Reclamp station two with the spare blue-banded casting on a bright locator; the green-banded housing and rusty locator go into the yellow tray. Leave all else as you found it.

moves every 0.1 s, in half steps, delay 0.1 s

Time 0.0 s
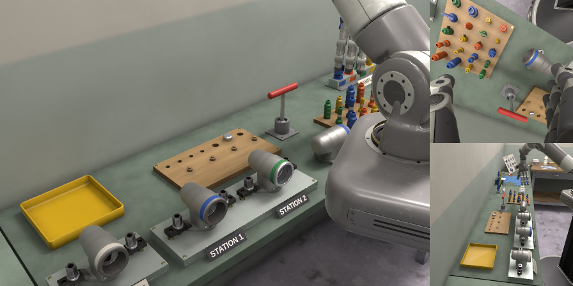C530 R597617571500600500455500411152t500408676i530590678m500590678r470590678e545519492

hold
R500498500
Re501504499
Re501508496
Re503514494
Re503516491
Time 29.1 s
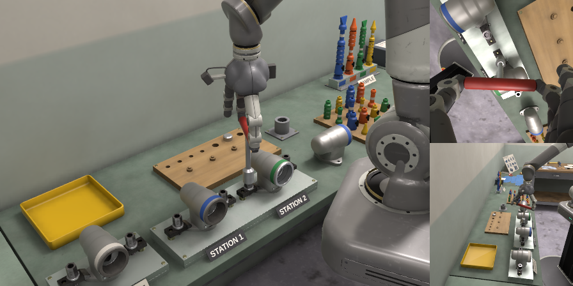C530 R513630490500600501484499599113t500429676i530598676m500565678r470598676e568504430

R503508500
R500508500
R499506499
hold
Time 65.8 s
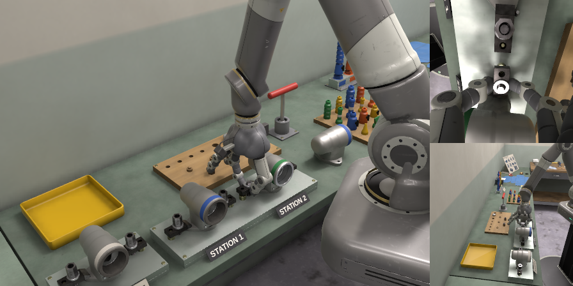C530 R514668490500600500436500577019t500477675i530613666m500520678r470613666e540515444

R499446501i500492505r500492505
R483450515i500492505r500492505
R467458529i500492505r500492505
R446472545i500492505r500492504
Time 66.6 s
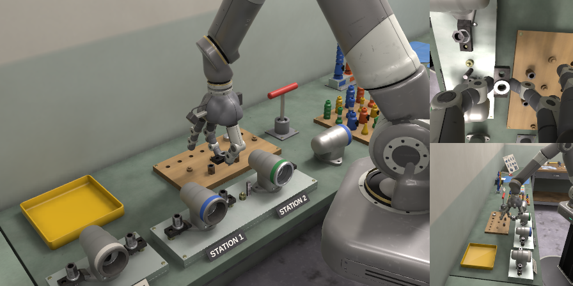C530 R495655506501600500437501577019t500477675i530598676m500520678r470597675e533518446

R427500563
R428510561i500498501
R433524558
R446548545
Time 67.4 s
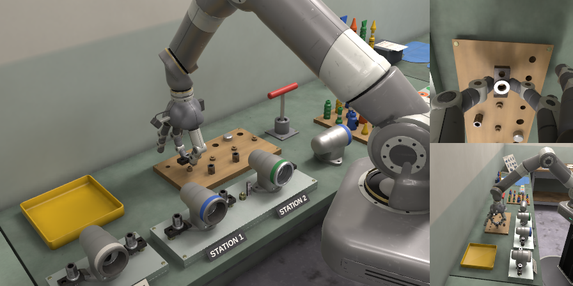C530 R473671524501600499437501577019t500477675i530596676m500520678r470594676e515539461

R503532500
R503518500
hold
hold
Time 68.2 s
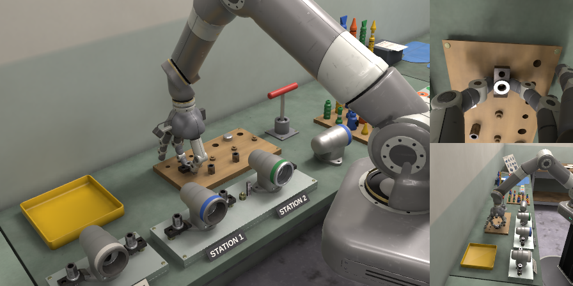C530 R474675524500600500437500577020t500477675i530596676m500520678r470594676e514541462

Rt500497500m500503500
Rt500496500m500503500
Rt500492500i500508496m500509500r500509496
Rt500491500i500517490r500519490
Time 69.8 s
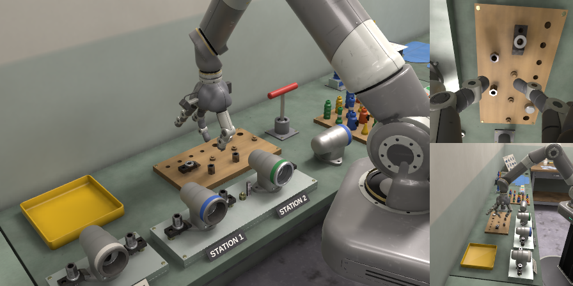C530 R500658529500600500436500577040t500467675i530625657m500531678r470622659e530526460

R599500517
R599498515
R599500500
R596500481
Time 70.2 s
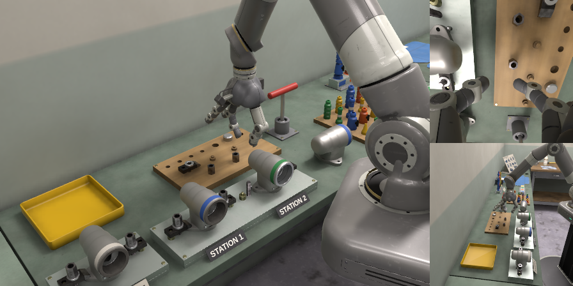C530 R519658531500600500436500577040t500467675i530625657m500531678r470622659e540521462

R584500453
R569500433
R556506427
R545512430
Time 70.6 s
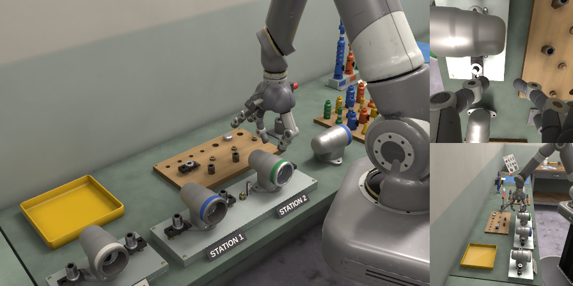C530 R536658518499600500436499577040t500467675i530625657m500531678r470622659e550514455

R529522453
R515528476
R505520491
hold
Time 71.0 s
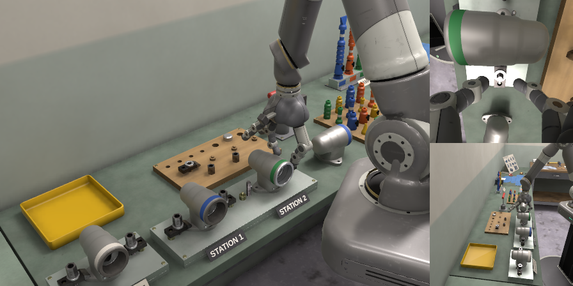C530 R540663511500600500437500577040t500467675i530625657m500531678r470622659e551514455

hold
hold
R499520501
R500538500
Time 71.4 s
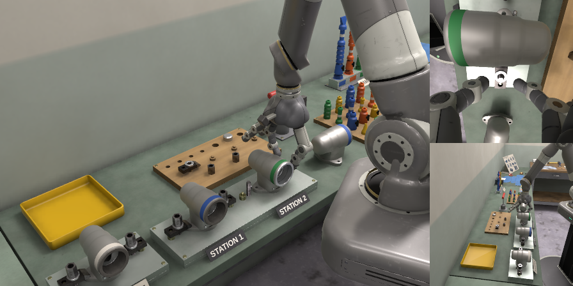C530 R540665511500600500437500577040t500467675i530625657m500531678r470622659e550515456

R500540500e477520527
R500532500t500503500m500496500r500503497e481516520
R499518499t500504500m500495500
R500506500
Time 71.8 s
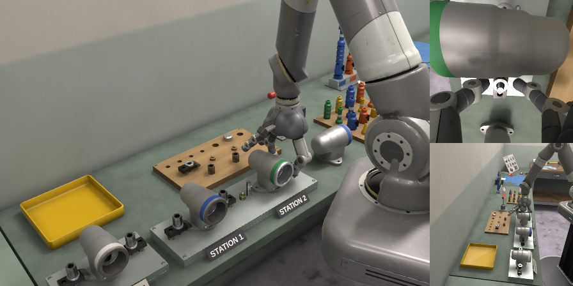C530 R540672511500600500436500577035t500469675i530625657m500528678r470622660e546518461

R500502500t500504500m500495500r500503497
Rt500504500m500495500
R500502500t500504500
R500502500t500504500m500495500
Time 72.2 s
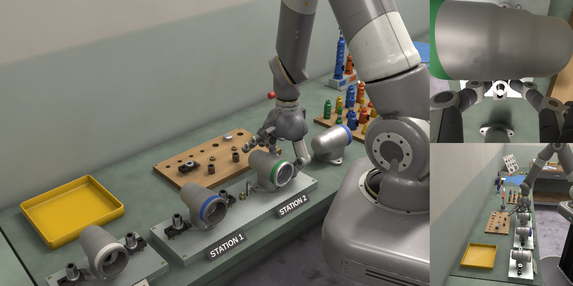C530 R540672511500600500437500577026t500474675i530625657m500523678r470621661e546518461

Rt500504500m500495500
Rt500499500
Rt500502499i500499501m500496498
Rt500507498i500495504m500488495r500500499
R500498500t500514496i500493506m500481492r500496503
R500478500t500514495i500493506m500481492r500494505
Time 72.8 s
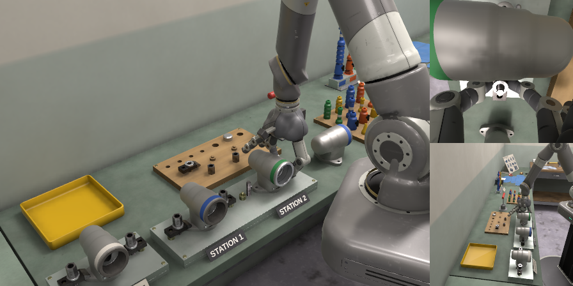C530 R540672511500600500437500577021t500475675i530622659m500519677r470618662e546518461

R500456500t500514495i500492506m500480492r500494504
R501446499i500492506r500496503
R497444503i500492506r500496502
R486448523i500492505r500495503
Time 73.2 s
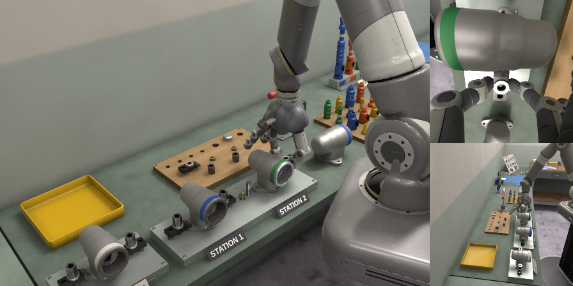C530 R540663511500600500437500577019t500477675i530613666m500519677r470611668e550513453

R473456546i500492505
R456474569i500494504r500494504
R443490581i500493504r500494503
R427498577
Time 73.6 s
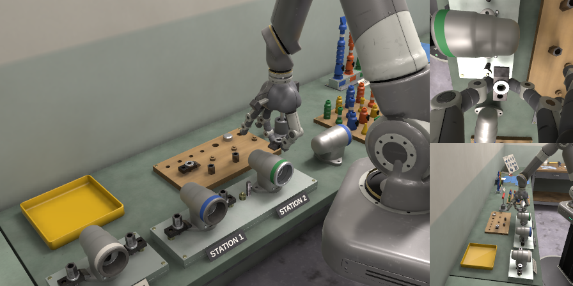C530 R532655523500600500437500577019t500477675i530605672m500519677r470605672e546516457

R415500563i500498501r500498501
R405500542i500498501r500496502
R397500527
R394504515
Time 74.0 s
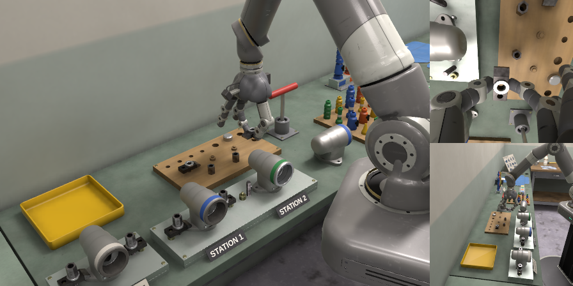C530 R510655536501600499437501577019t500477675i530600674m500519677r470599675e535525463

R397516510
R415542508
R438566504
R466570504
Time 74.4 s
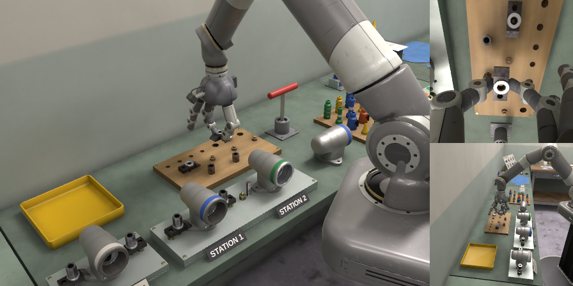C530 R493662537501600499437501577019t500477675i530599675m500519677r470598675e524535467

R489560500
R500546500
R503534500
R503518500
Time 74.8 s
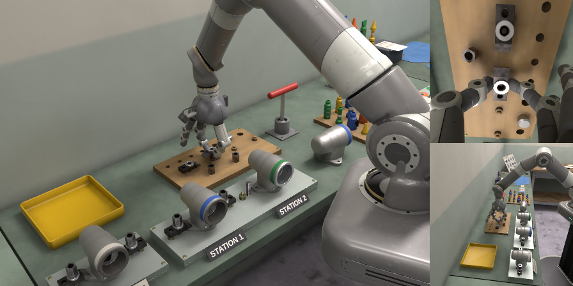C530 R490674537500600500437501577019t500477675i530599675m500519677r470598675e521541470

hold
hold
hold
Rt500506498m500489496r500499500
R500500500t500499500m500499500r500501500
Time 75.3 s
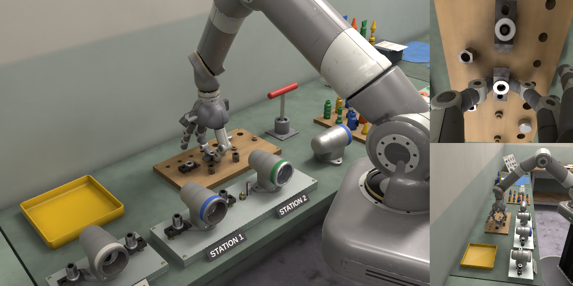C530 R490675537500600500437500577021t500475675i530599675m500520678r470598675e521541471

Rt500498500m500501500r500501500
Rt500498500m500503500
Rt500497500m500504500r500499500
Rt500493500i500507496m500509500r500507496
Rt500491500i500515491r500514492
Rt500490501i500515490r500516490
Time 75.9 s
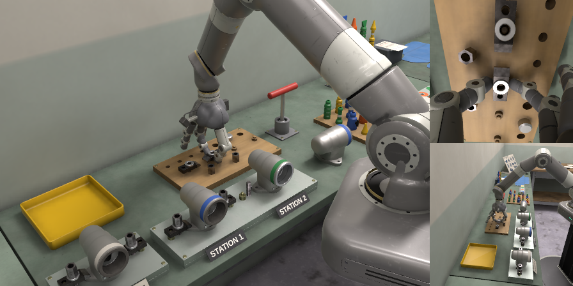C530 R490676537500600500437500577031t500471675i530602673m500526678r470601674e521541471

R500490500i500513491m500504501r500513491
R500476500t500497501i500510492m500503501r500510492
R500462500t500502500i500510492m500501500r500511491
R500452500
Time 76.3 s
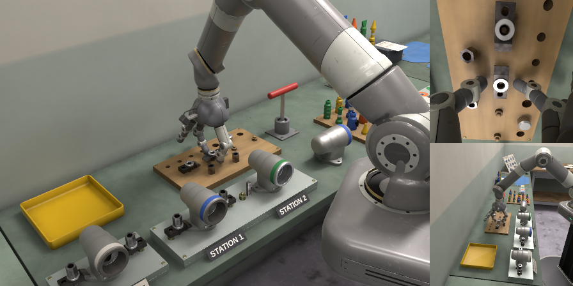C530 R490672537500600500437500577044t500464676i530619662m500531678r470617663e522538469

R500450500t500503500
R500456500
R500474500i500501499r500501499
R500492500r500501499
